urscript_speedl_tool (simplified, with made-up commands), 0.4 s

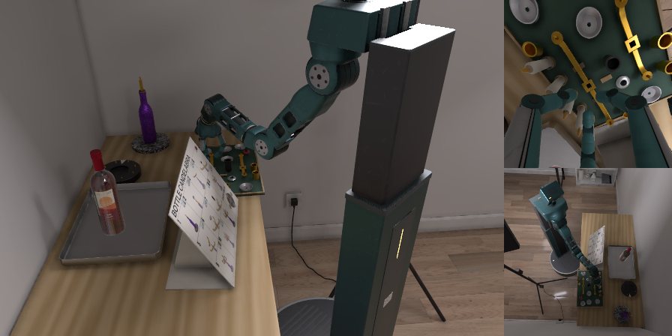R -177 801 1407, 0 100 1, 58 0 -82, 34, tips 0 -29 151, 20 11 151, -20 12 150. Base. Camera 901, -1 52 85, 100 2 0

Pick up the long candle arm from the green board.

speedl(in_tool([-0.004, 0.004, 0.065, -0.03, -0.02, 0.00]), a=5)
rq_move(180)
set_thumb([0.000, 0.000, 0.000])
set_index([0.000, 0.000, 0.000])
set_middle([0.000, 0.000, 0.000])
set_base([0.000, 0.000, 0.000])
